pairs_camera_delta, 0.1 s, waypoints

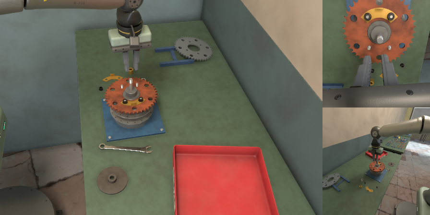R -90 -124 920, -4 68 73, -96 19 -23, 16. Camera 777, 4 -69 -73

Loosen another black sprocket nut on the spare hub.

position x=+20 y=+31 z=-23 rotation rx=-1.1 ry=+13.6 rz=+14.4
